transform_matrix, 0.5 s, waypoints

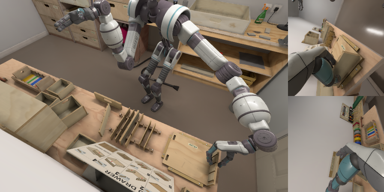R 731 -37 538, 72 69 8, 67 -67 -32, 119, tips 21 -14 152, 30 130 154, 6 130 155. L 559 905 70, 55 16 -82, -32 95 -3, 26, tips 21 -35 153, 30 -81 155, 5 -82 155. Base. Camera 982 757 849, -46 -44 -77, -71 70 3
right matrix: 0.168 0.673 0.720 0.731 -0.279 -0.669 0.689 -0.037 0.946 -0.316 0.076 0.538; gripper: 0.119; thumb: 0.021 -0.014 0.152; index: 0.030 0.130 0.154; middle: 0.006 0.130 0.155
left matrix: -0.772 -0.321 0.549 0.559 -0.282 0.946 0.158 0.905 -0.570 -0.032 -0.821 0.070; gripper: 0.026; thumb: 0.021 -0.035 0.153; index: 0.030 -0.081 0.155; middle: 0.005 -0.082 0.155
base: 0.000 0.000 0.000

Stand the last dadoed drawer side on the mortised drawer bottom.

right matrix: 0.168 0.673 0.720 0.731 -0.279 -0.669 0.689 -0.037 0.946 -0.316 0.075 0.538
left matrix: -0.772 -0.321 0.549 0.561 -0.281 0.946 0.158 0.903 -0.570 -0.032 -0.821 0.119; thumb: 0.021 -0.036 0.153; index: 0.030 -0.081 0.154
